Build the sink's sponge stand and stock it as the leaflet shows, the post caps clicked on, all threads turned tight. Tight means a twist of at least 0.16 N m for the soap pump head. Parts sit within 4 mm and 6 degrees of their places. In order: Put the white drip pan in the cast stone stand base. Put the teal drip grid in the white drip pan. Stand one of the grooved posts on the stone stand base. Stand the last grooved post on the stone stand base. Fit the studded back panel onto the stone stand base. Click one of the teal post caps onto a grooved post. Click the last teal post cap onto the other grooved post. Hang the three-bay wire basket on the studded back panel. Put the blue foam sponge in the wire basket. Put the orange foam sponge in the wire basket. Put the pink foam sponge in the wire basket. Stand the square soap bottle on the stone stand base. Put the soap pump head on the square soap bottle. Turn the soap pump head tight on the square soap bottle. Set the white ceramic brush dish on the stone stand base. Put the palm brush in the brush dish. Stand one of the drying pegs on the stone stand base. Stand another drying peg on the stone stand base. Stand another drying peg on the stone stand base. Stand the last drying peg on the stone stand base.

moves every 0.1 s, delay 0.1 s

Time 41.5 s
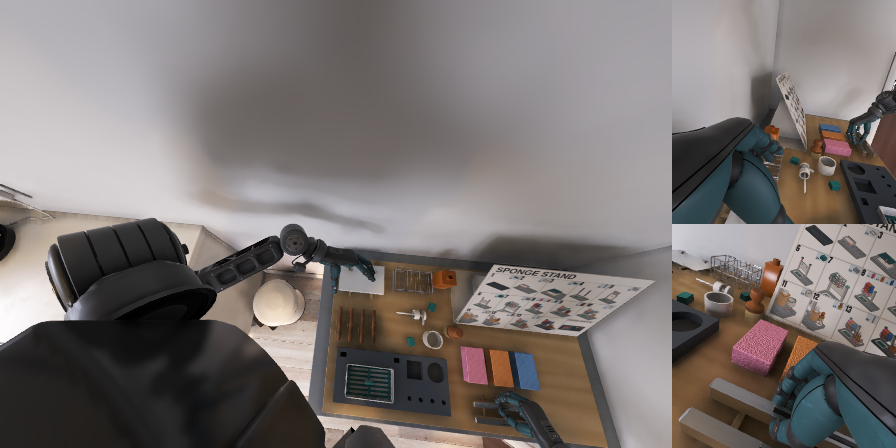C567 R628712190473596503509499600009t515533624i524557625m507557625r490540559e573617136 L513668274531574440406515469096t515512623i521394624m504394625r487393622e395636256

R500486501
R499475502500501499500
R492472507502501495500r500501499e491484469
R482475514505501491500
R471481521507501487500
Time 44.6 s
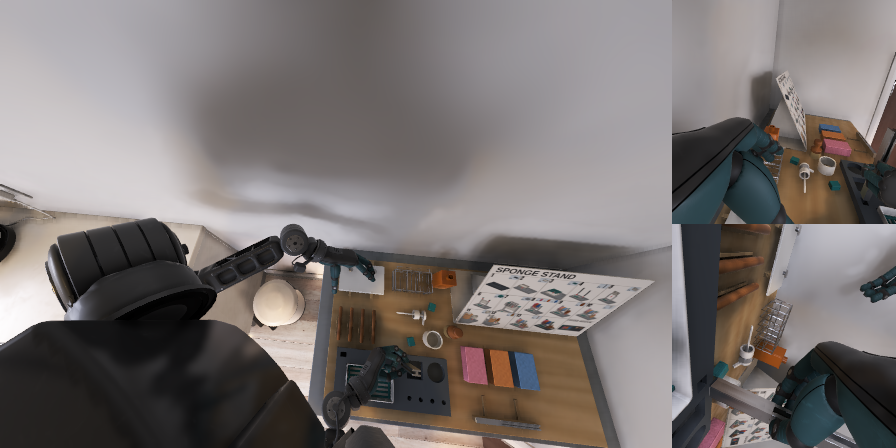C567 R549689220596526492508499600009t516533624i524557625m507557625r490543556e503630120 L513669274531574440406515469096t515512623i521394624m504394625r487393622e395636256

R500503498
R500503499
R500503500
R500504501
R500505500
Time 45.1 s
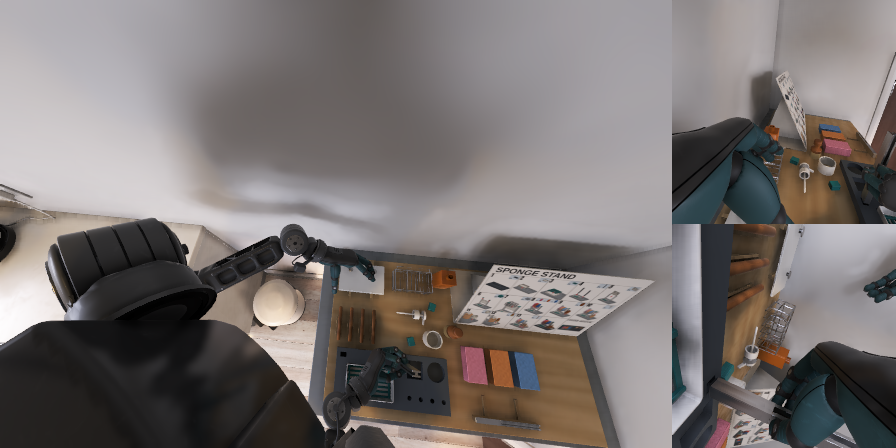C567 R549691220596527492508499600009t516533624i524557625m507557625r490543556e503631120 L513669274531574440406515469096t515512623i521394624m504394625r487393622e395636256

R500505500
R500504500
R500504500
R500504500
R500505500
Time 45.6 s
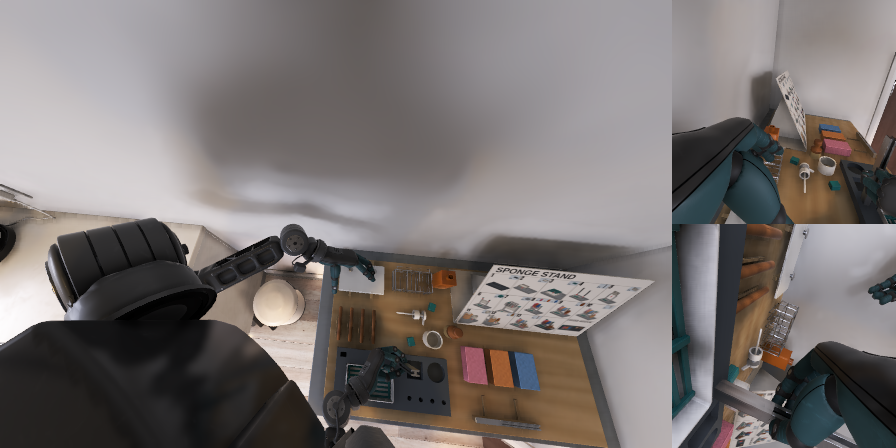C567 R549693220596527492509499600009t516533624i524557625m507557625r490543556e503631121 L513669274531574440406515469096t515512623i521394624m504394625r487393622e395636256

R500505500
R500504500t500513496
hold
hold
hold
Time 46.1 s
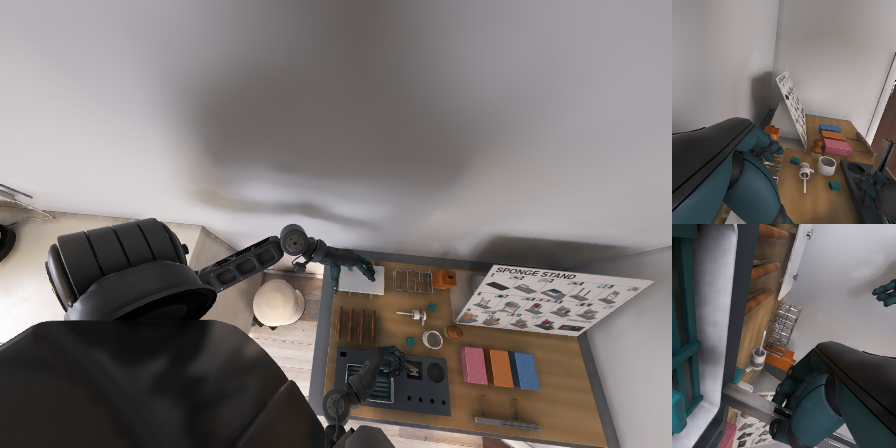C567 R549695220596527492509499600009t515533624i524557625m507557625r490543556e504632122 L513669274531574440406515469096t515512623i521394624m504394625r487393622e395636256

Rt500506498i499497499m500497499
Rt501500500i500499500m500499500
Rt500498500i500502500m500502500
Rt500496500i500504500m500504500
Rt500493500i500510500m500511500r500499502
Ri500509500m500509500r500498506
Rt500497500r500498508
hold
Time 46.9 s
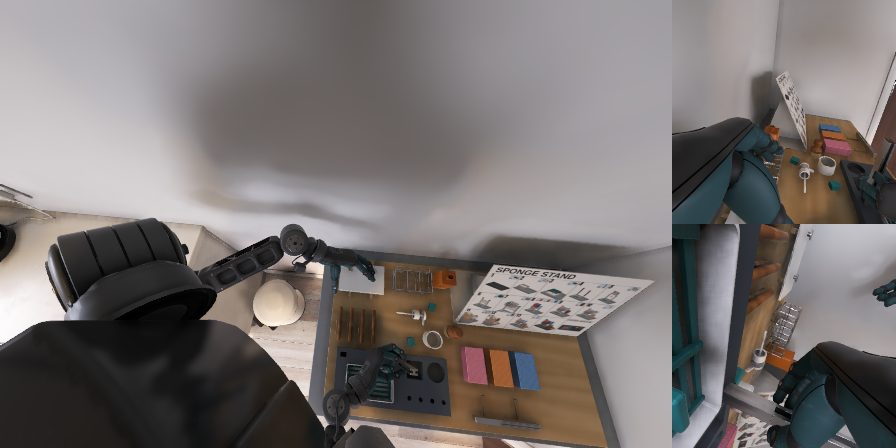C567 R549695219596527492509500600026t515525624i524566625m507567625r490542558e504632122 L513669274531574440406515469096t515512623i521394624m504394625r487393622e395636256

Rr500500504
hold
Rr500500502
hold
hold
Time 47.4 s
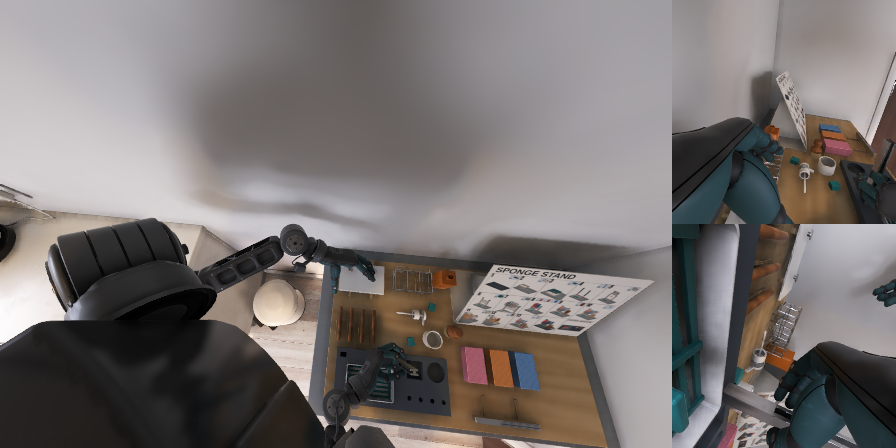C567 R549695220596527492508500600029t515525624i524568625m507568625r490541565e504632122 L513669274531574440406515469096t515512623i521394624m504394625r487393622e395636256

R500501500
hold
hold
hold
hold
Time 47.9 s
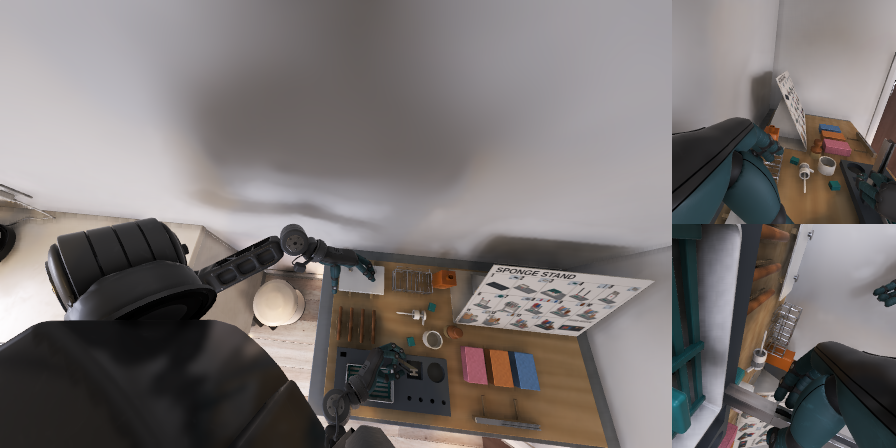C567 R549695220596527492508500600029t515525624i524568625m507568625r490541566e504632122 L513669274531574440406515469096t515512623i521394624m504394625r487393622e395636256

hold
hold
hold
hold
hold
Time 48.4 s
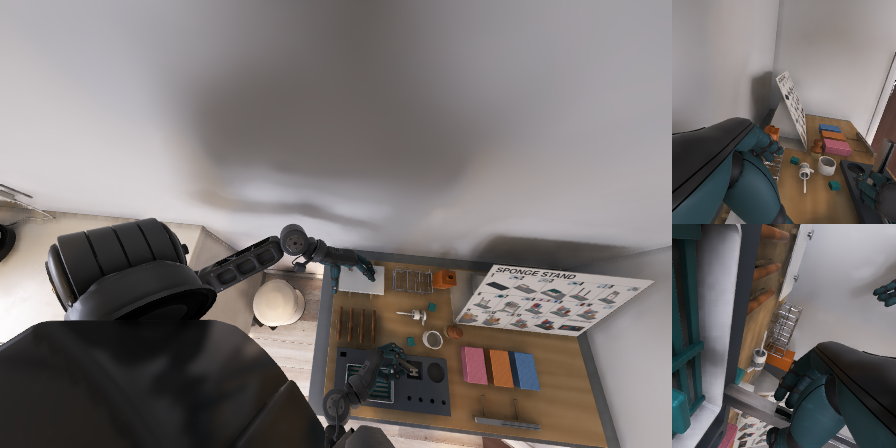C567 R549695220596527492509499600029t515525624i524568625m507568625r490541566e504632122 L513669274531574440406515469096t515512623i521394624m504394625r487393622e395636256

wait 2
R498499500
R487496502
R475491503
R472484504
R479475503502501499500t500499500
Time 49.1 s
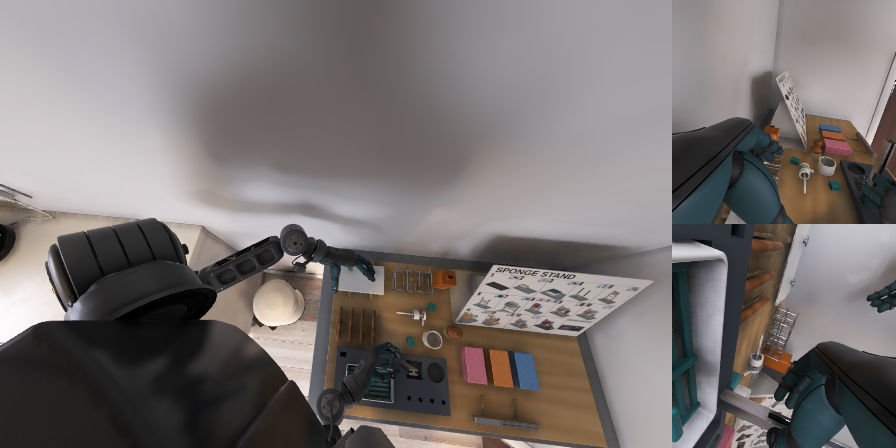C567 R544694220596527492508499600029t515525624i524568625m507568625r490541566e501632122 L513669274531574440406515469096t515512623i521394624m504394625r487393622e395636256

R492461502504503498500t501503500i500498500m500498500r500500499
R503450500506505497500t500502500i500499500m500499500r500499500
R514448499506505496500t500504500i500498500m500498500
R523452498506505496500t500499500i500501500m499500500r500500501
R532458496506505496500t500499500i500501500
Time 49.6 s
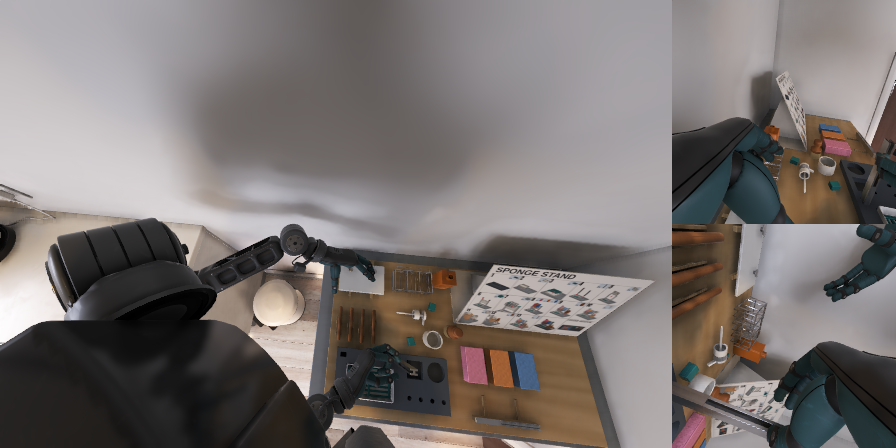C567 R540675221596525489513493599025t515527624i524567625m507567625r490540566e497627118 L513669274531574440406515469096t515512623i521394624m504394625r487393622e395636256

R540466495506506496500m500501500
R548480495506506497500
R555493494505506499500i500499500
R557505491502505503500
R554513488499505507500
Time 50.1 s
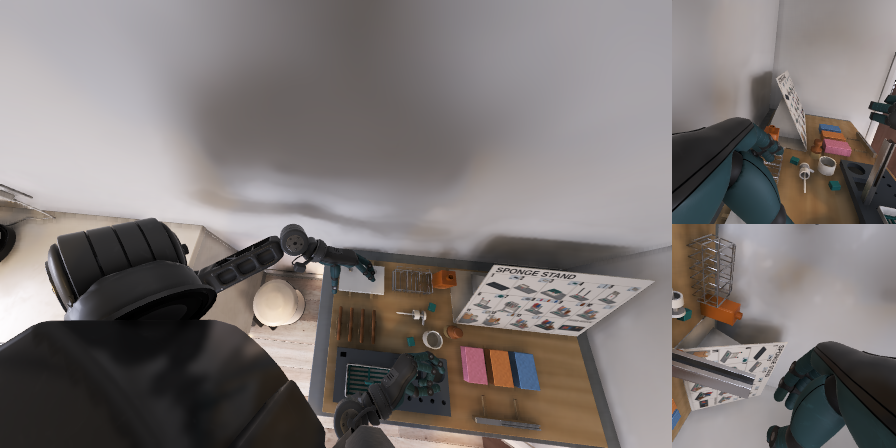C567 R564658218596521481523481595026t515526624i524568625m506568625r490540567e503627116 L513669274531574440406515469096t515512623i521394624m504394625r487393622e395636256

R547518487497505511500
R539521487496504514500
R532521489496504516500
R527520491495503516500
R524519492495503516500
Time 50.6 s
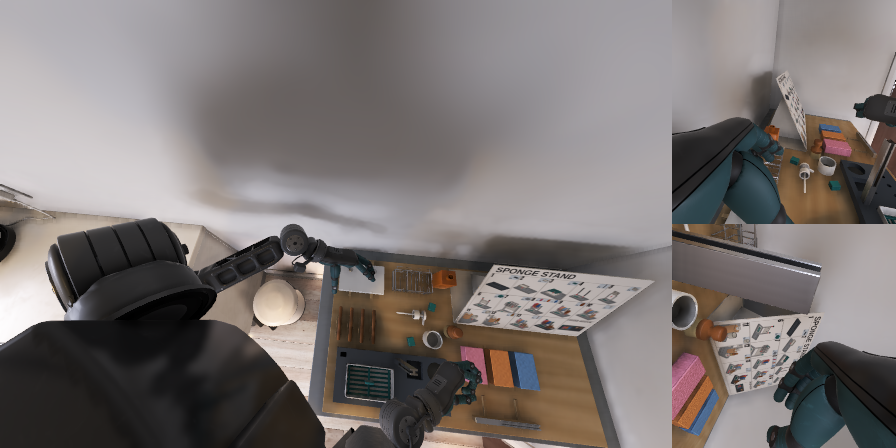C567 R587668211588539472534492594026t515526624i524567625m506568625r490540567e509630118 L513669274531574440406515469096t515512623i521394624m504394625r487393622e395636256

R523518492495503516500
R522517492494503517500
R522517493494502517500
R522517493495502518500
R521516492495501518500
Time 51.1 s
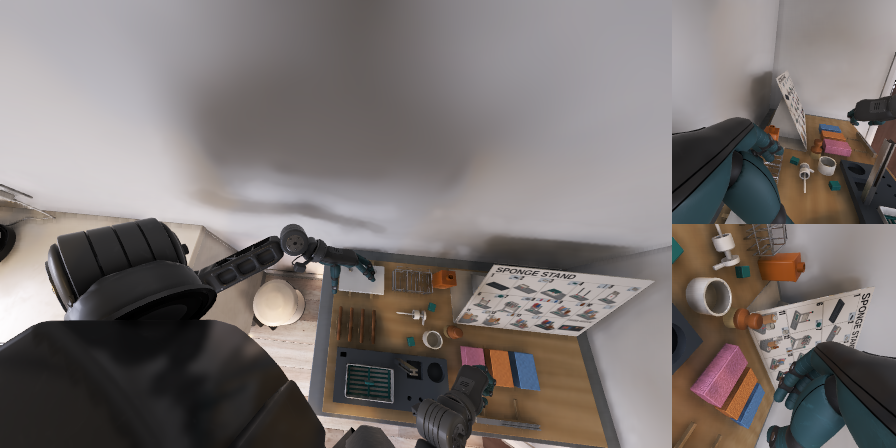C567 R599678207572559463538512592026t515526624i524567625m506568625r490540567e521632120 L513669274531574440406515469096t515512623i521394624m504394625r487393622e395636256

R521514491496500519500
R520514491497500519500
R520514490498500519500
R519513490499499519500
R519512488500498519500
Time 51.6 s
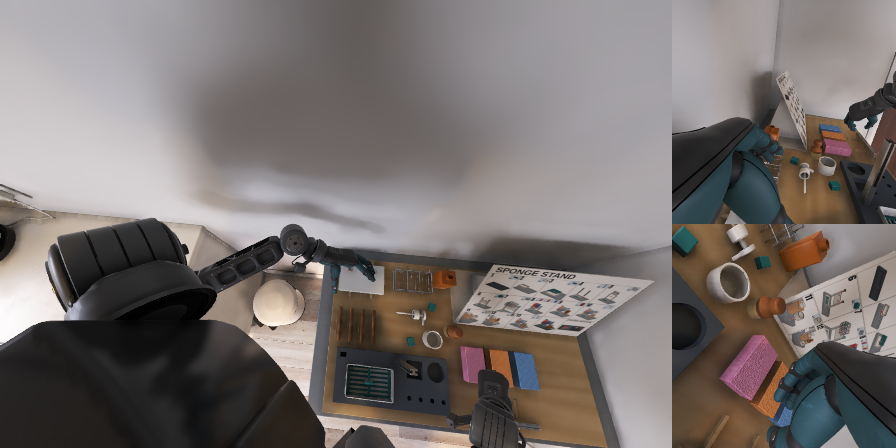C567 R609687202549576458531530590026t515526624i524567625m506568625r490540567e538630121 L513669274531574440406515469096t515512623i521394624m504394625r487393622e395636256

R519511487502498519500
R519510486504499519500
R519510486506499519500
R518510484507499519500
R517510482509499519500
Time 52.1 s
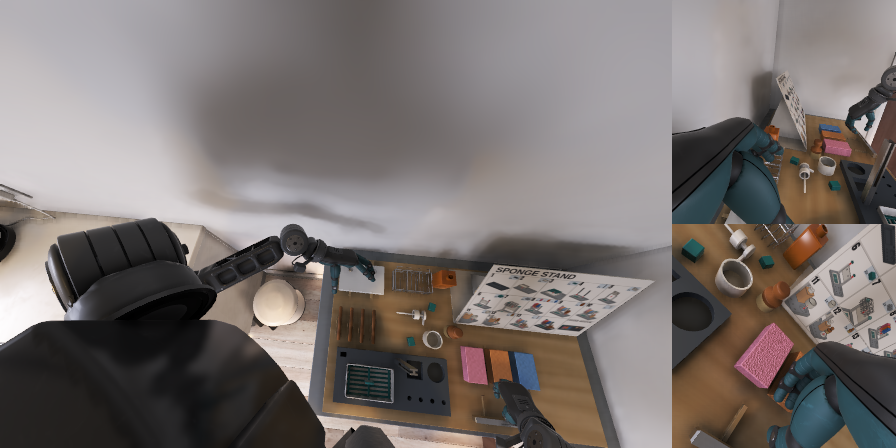C567 R617692196525589461518535592026t515526624i524567625m506568625r490540567e552624122 L513669274531574440406515469096t515512623i521394624m504394625r487393622e395636256

R518509480512500519500
R519509477514501520500
R518508475516502519500
R516507475518503518500
R512506479516503514500
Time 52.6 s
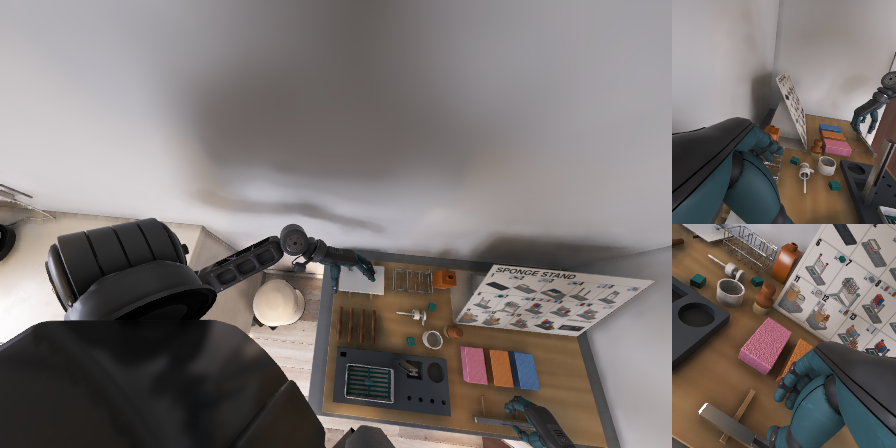C567 R627698185489598484508517598026t515526624i524567625m506568625r490540567e559622127 L513669274531574440406515469096t515512623i521394624m504394625r487393622e395636256

R508504485512503509500
R503502492506502504500
R500501497
hold
hold
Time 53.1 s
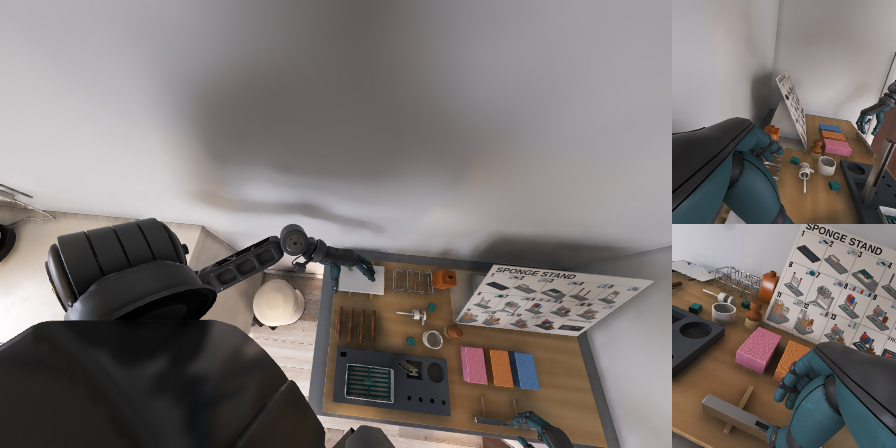C567 R630700179474597502510500599026t515526624i524567625m506568625r490540567e563623132 L513669274531574440406515469096t515512623i521394624m504394625r487393622e395636256

R497513500500500500500
R494526500
R492530501
R494524500500500500500
R496514500
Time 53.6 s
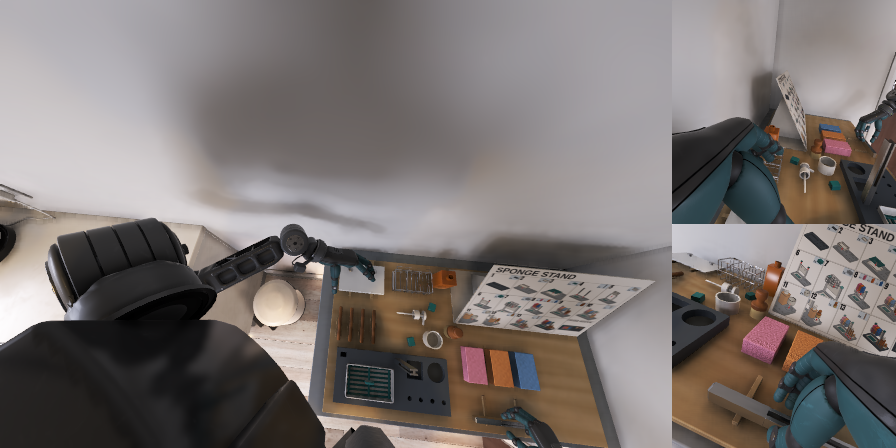C567 R627709179474596503510500599026t515526624i524567625m506568625r490540567e563626136 L513669274531574440406515469096t515512623i521394624m504394625r487393622e395636256

hold
hold
Rt500503500i500496500m500495500
hold
Rt500503501i500495500m500495500
Rt500503501i500495500m500495500
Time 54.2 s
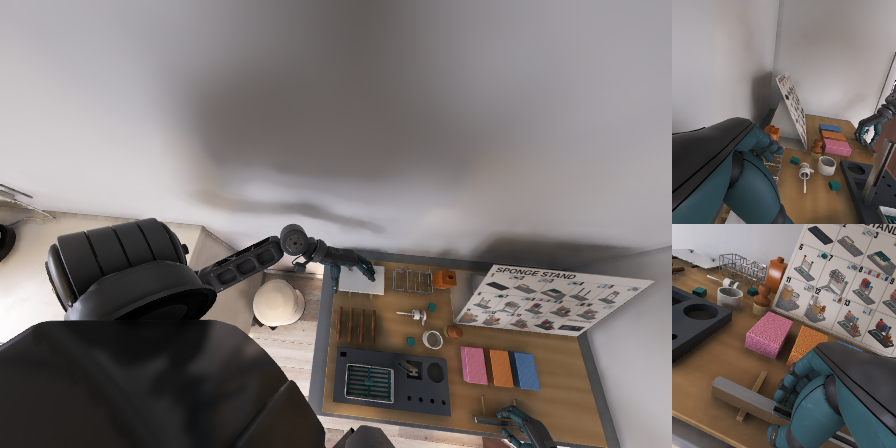C567 R627712179474596503510500600021t515528624i524564625m506564625r490540567e563627138 L513669274531574440406515469096t515512623i521394624m504394625r487393622e395636256

Rt500504500i500495500m500495500
Rt500505500i500495500m500495500
Rt500505500i500495500m500495500
Rt500503499i500499499m500499499
Rt501508497i499497498m500497498r500500498
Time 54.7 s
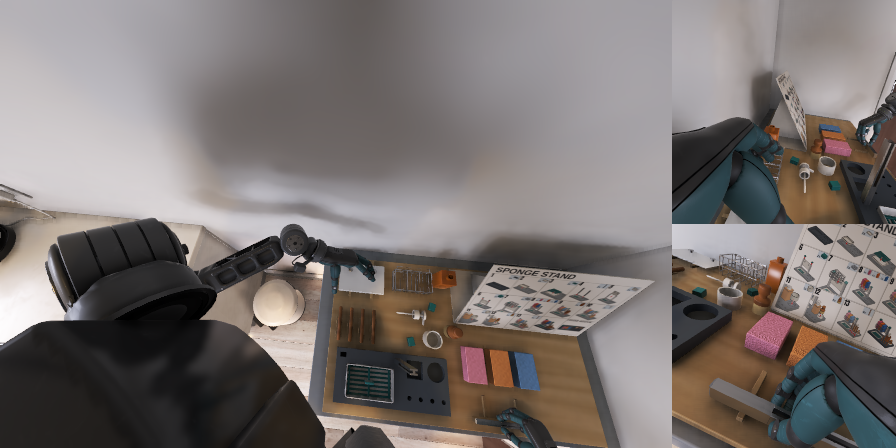C567 R627712179474596503510500599011t515532625i524558626m506558626r490540567e563627137 L513669274531574440406515469096t515512623i521394624m504394625r487393622e395636256

Rt501514495i498495498m499495497r500500497
Rt501515495i498493498m499493497r500500497
Rr500500497
Ri499492497r500500497
Rm500493497r500500497
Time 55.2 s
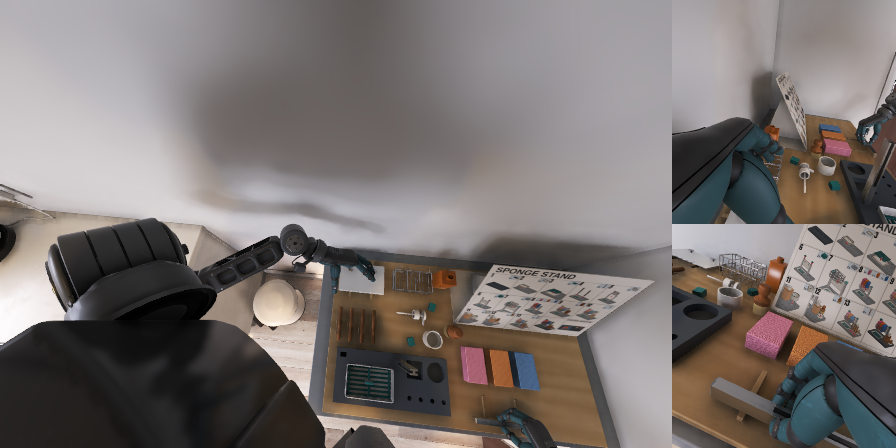C567 R627712179474596503510500599009t515534624i523558625m506558625r490540563e563627137 L513669274531574440406515469096t515512623i521394624m504394625r487393622e395636256

Rr500500497
hold
Ri499493498r500501497
R501500500e504495496
Re506492493
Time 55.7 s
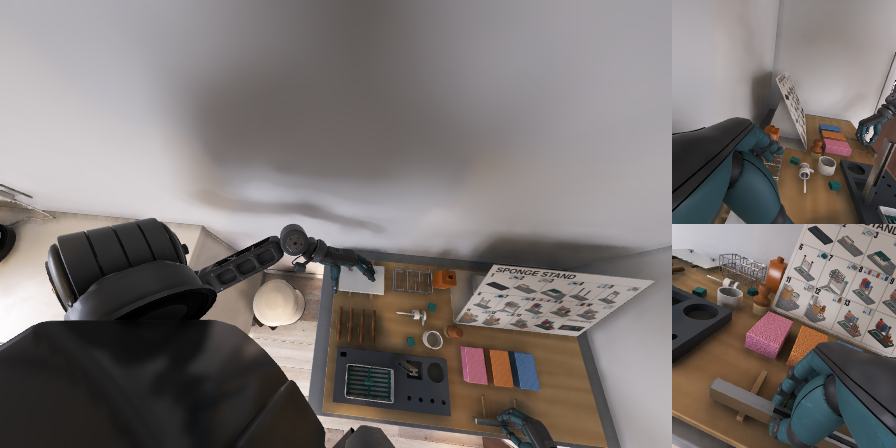C567 R627712179474596503510500599009t515533624i524558625m506558625r490541558e563627138 L513669274531574440406515469096t515512623i521394624m504394625r487393622e395636256

R500492499r500501499
R499479501500500499500
R496473507500497494500
R491476516499493487500r500501499
R483481526499489480500e480491470
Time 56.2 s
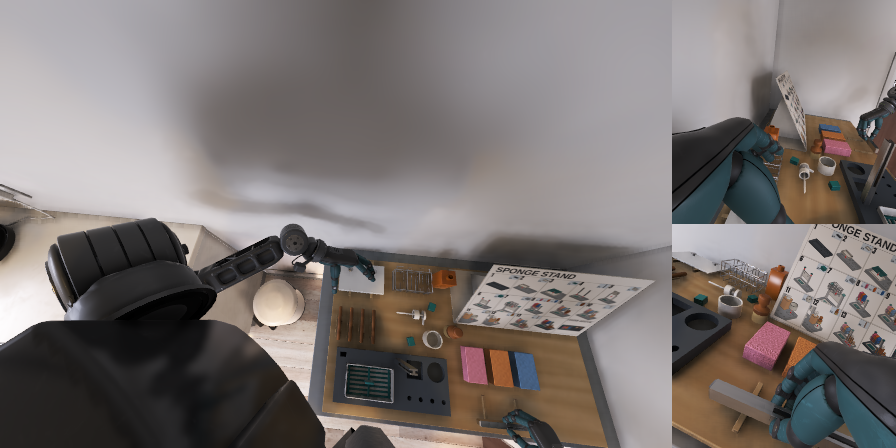C567 R626703181480598501507500600009t515533624i524558625m506558625r490542556e562623130 L513668274531574440406515469096t515512623i521394624m504394625r487393622e395636256

R477484533500487475500e478491471
R473484536502485471500
R469484537504484469500
R467483537506484469500
R466482536508484469500
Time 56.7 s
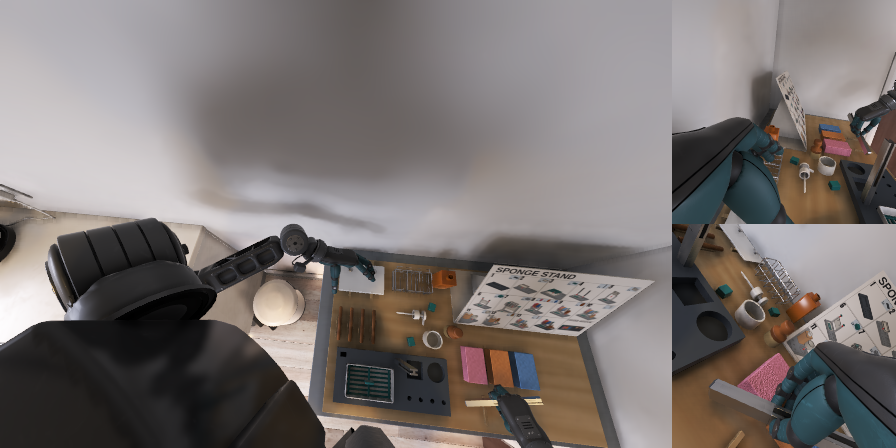C567 R616696196523597502485501599009t515533624i524558625m506558625r490543556e549619115 L513669274531574440406515469096t515512623i521394624m504394625r487393622e395636256

R465480535510484470500
R463479533511484470500
R462477533511483472500e480496490
R462476532512483474500e496490490
R462473532511484477500e513483490
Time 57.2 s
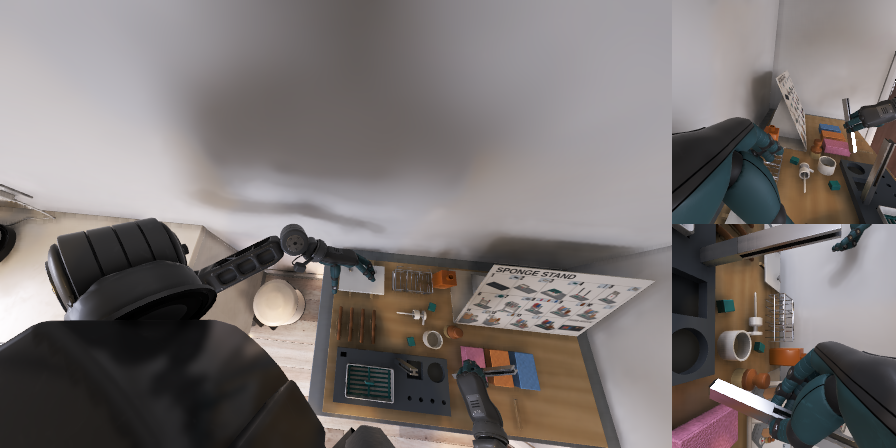C567 R597683217568565534455501589009t515533624i524558625m506558625r490543556e535618108 L513669274531574440406515469096t515512623i521394624m504394625r487393622e395636256

R462472530510484480500e525480493
R461470529510486483500
R461471526509489485500
R455472521511494487500
R450474514515501489500
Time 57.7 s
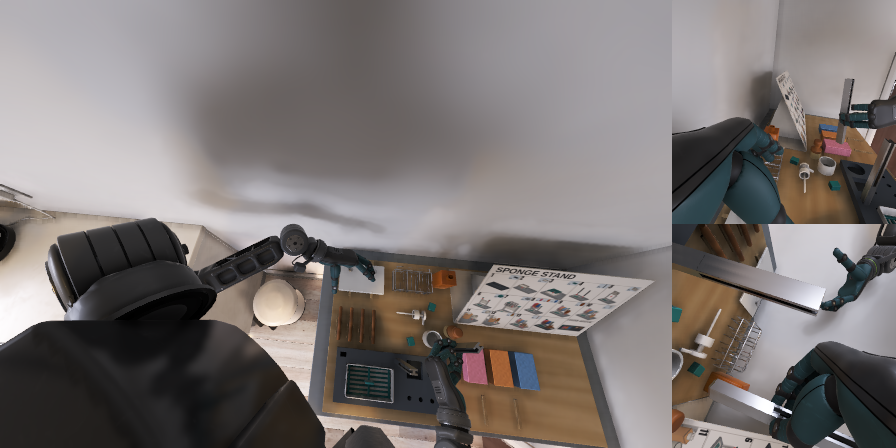C567 R577666233574532560436505577009t515534624i524558625m506558625r490543556e539613105 L513669274531574440406515469096t515512623i521394624m504394625r487393622e395636256

R444483503517509492500
R442493494516514497500e448508499
R441505490513517501500e445507504
R443514491510521503500e439511513
R443521494507523504500
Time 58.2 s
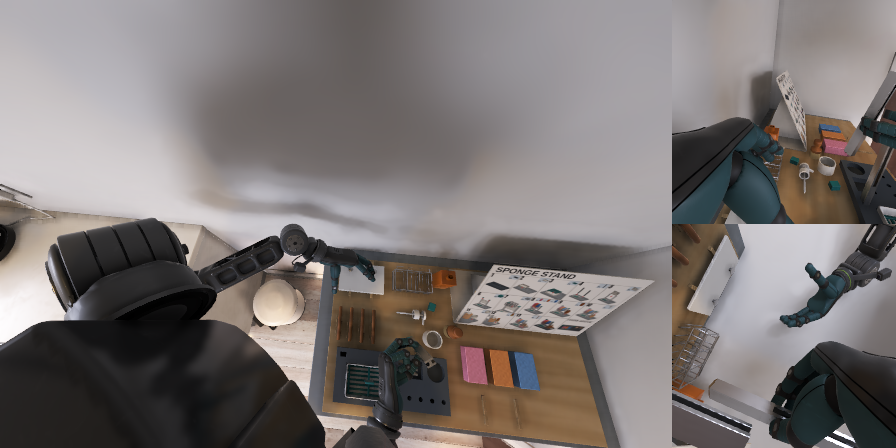C567 R548661231588511547454488588009t515533624i524558625m506558625r490543556e515617105 L513669274531574440406515469096t515512623i521394624m504394625r487393622e395636256

R444525494503523506500
R446526493498521507500
R446526493494519507500e443495529
R447526494491517506500e462500528
R449528494489516505500e481510527
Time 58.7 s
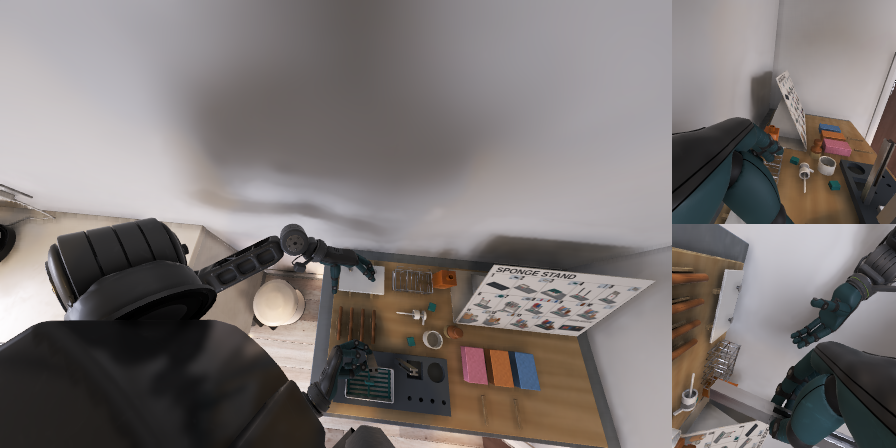C567 R519675226597521510493487599009t515533624i524558625m506558625r490543556e481619118 L513669274531574440406515469096t515512623i521394624m504394625r487393622e395636256

R462529496490512503500e495516524
R478529497493506502500e505518519
R493521498497502501500e507513511
R499510499499501500500e504506505
hold
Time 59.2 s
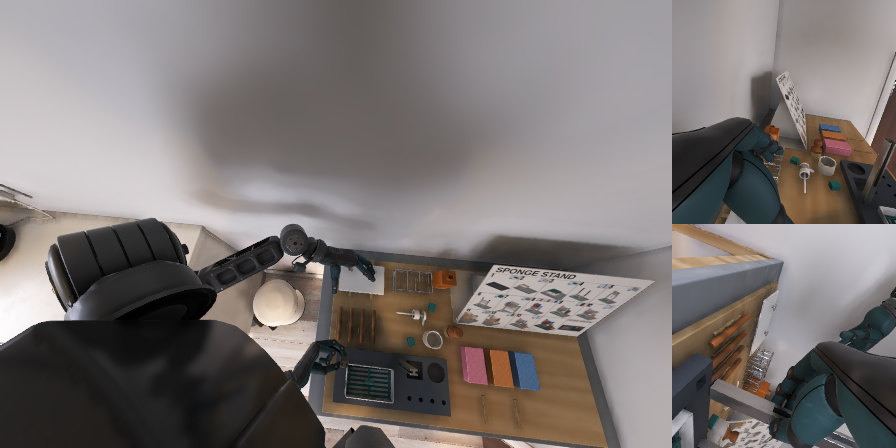C567 R505688224597525493507499600009t515534624i524558626m506558625r490543556e478626129 L513669274531574440406515469096t515512623i521394624m504394625r487393622e395636256

hold
R501500500
hold
hold
R501501500500500501500
R501502499
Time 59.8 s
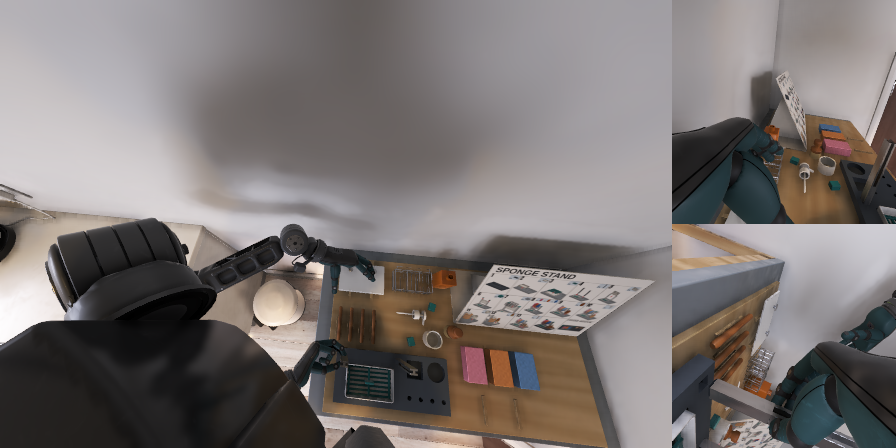C567 R505688224597525493508499600009t515534624i524558626m506558625r490543556e478626129 L513669274531574440406515469096t515512623i521394624m504394625r487393622e395636256

R501503498501500501500t502513496i498492497
R501503498502500501500
R502503499501500501500
R501503500
R500503500
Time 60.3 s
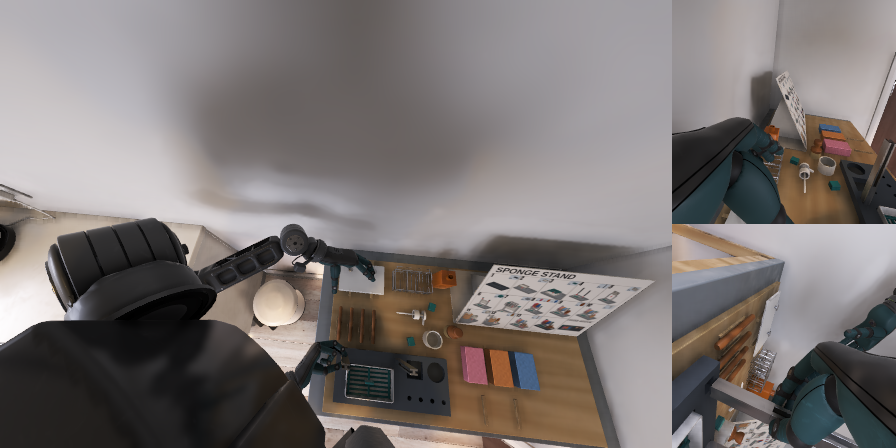C567 R505690224596527493508498600009t516533624i523558625m506558625r490543556e479627129 L513669274531574440406515469096t515512623i521394624m504394625r487393622e395636256

R500503500
R500504500
R500505500
R500505500
R500504500
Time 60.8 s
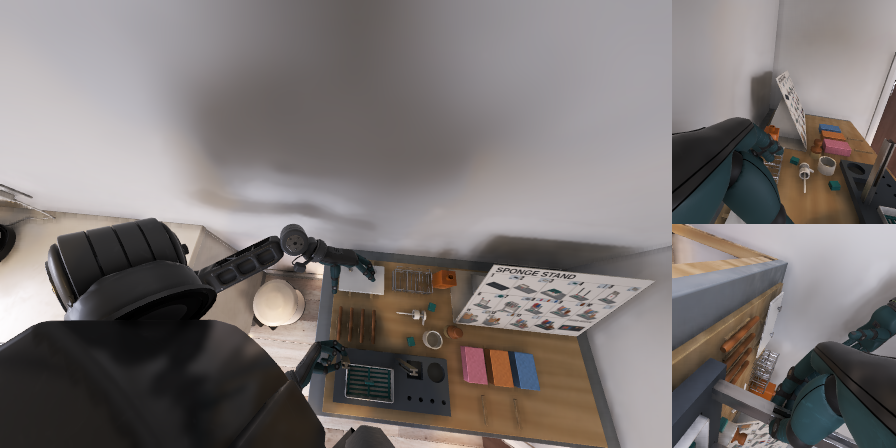C567 R505692224596527493508498600009t515533624i523557625m506558625r490543556e479627130 L513669274531574440406515469096t515512623i521394624m504394625r487393622e395636256

R500505500
R500505500
R500505500
R500504500
R500503500
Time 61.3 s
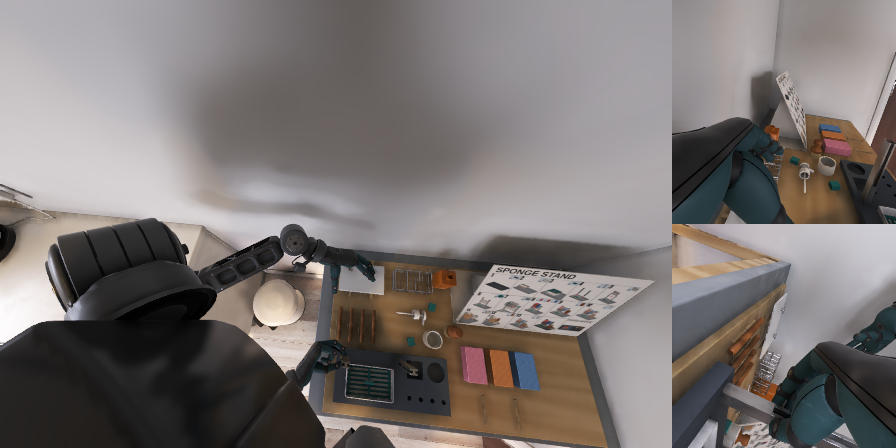C567 R505695224596527493508498600009t515533624i523557625m506558625r490543556e480628131 L513669274531574440406515469096t515512623i521394624m504394625r487393622e395636256

hold
R500502500
R500500500
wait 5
R501500500t501507498i500496498m500496498
Rt500501500i500499500m500499500
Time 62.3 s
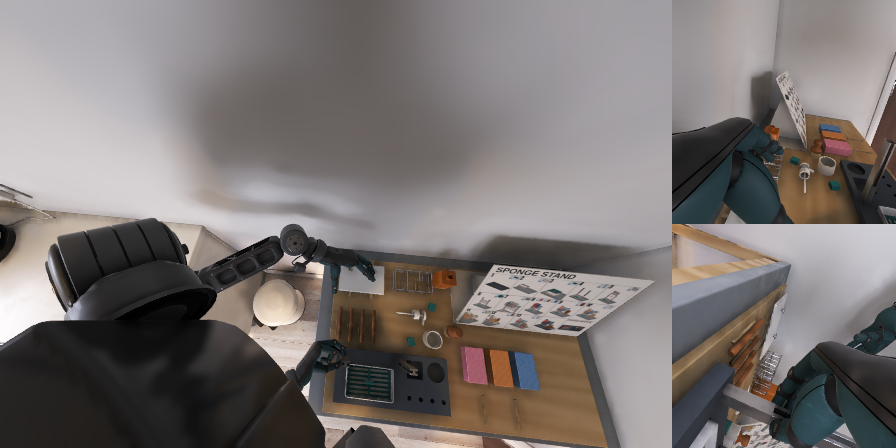C567 R505695224596527493508498600009t515533624i523557625m506558625r490543556e480628131 L513669274531574440406515469096t515512623i521394624m504394625r487393622e395636256

Rt500498500i500502500m500502500
Rt500496500i500504500m500504500
Rt500492500i500510500m500510500r500499502
Ri500509500m500509500r500499505
R500500500t500497500r500499505
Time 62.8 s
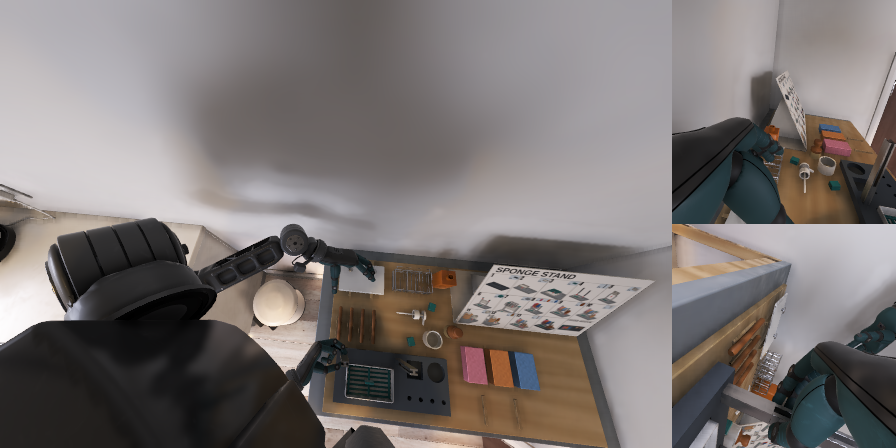C567 R506695224596527493508498600020t515528624i524563625m507563625r490543556e480628131 L513669274531574440406515469096t515512623i521394624m504394625r487393622e395636256

Rr500499506
Rr500499505
Rr500499504
hold
hold
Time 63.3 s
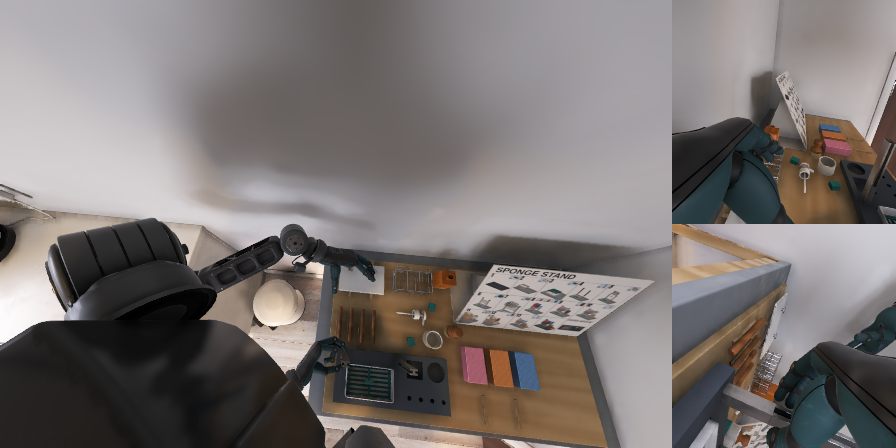C567 R506695224596527493508498600029t515525624i523568625m507569625r490541565e480628131 L513669274531574440406515469096t515512623i521394624m504394625r487393622e395636256

Rr500500501
hold
R499500500
hold
hold
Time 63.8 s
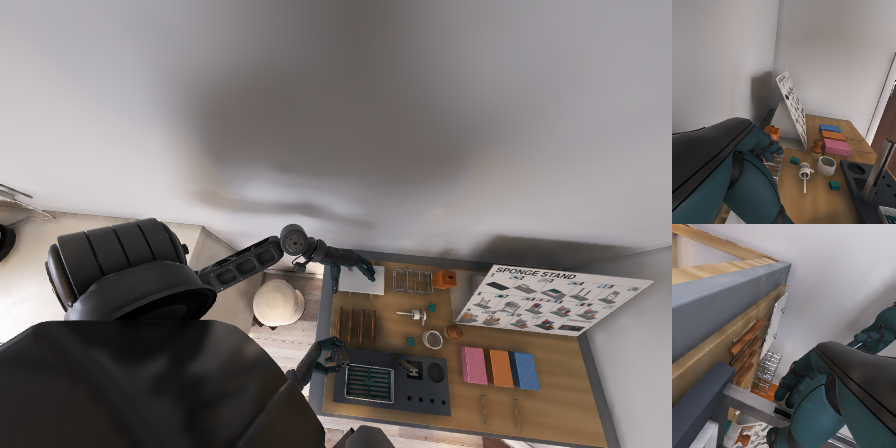C567 R505695224596527493508498600029t515525624i523568625m507569625r490540566e480628131 L513669274531574440406515469096t515512623i521394624m504394625r487393622e395636256

hold
hold
hold
hold
hold
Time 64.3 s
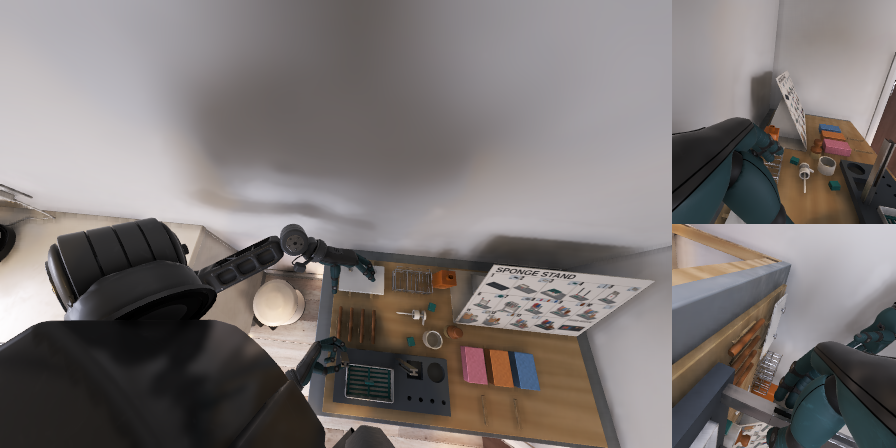C567 R505695224596527493508498600029t515525624i523568625m507569625r490541566e480628131 L513669274531574440406515469096t515512623i521394624m504394625r487393622e395636256

hold
hold
hold
hold
hold
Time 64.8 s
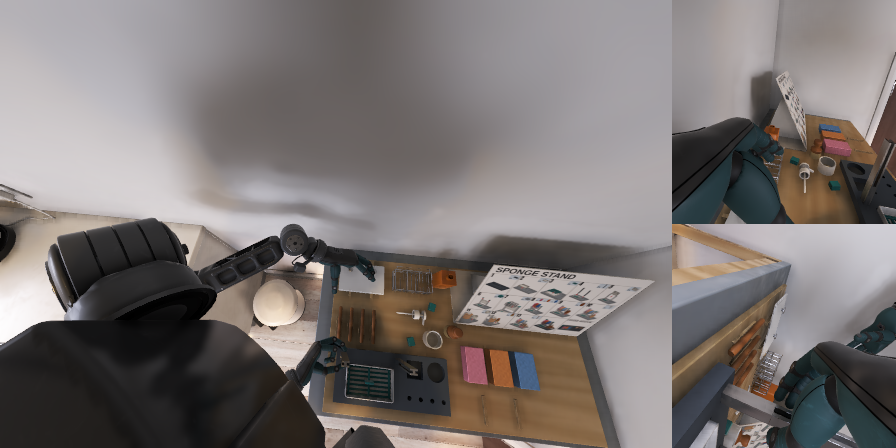C567 R505695224596527493508498600029t515525624i523568625m507569625r490541566e480628131 L513669274531574440406515469096t515512623i521394624m504394625r487393622e395636256

hold
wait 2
R498500500 L498501499499500501500
R485496502 L487509496494499504500
R473491503 L473519492488497507500
R474482503 L459527489484497510500
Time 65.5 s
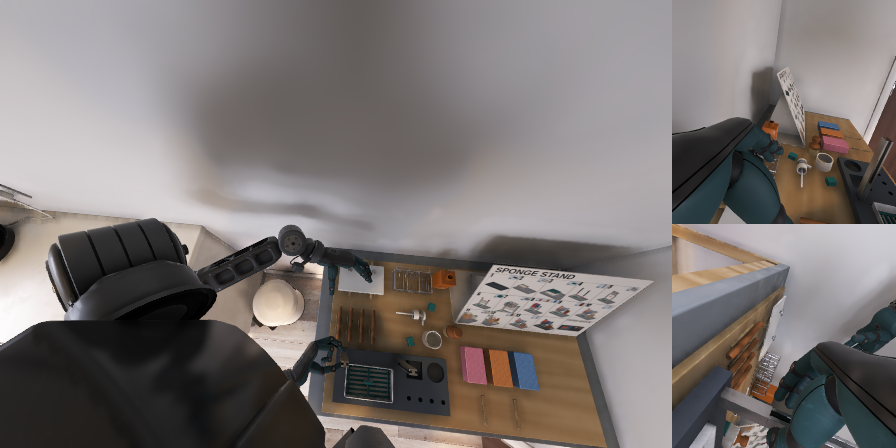C567 R503694224596527493508498600029t515525624i523568625m507569625r490541566e478628132 L511670274530572438406512468096t515512623i521394624m504394625r487393622e394635255

R485474501 L452529488481497512500
R494470501 L449529488480496513500e480481490
R498470500e501493488 L448530488480496513500e483483489
R500481499e505498491 L448529486480496512500
R501493500 L450526487482497511500
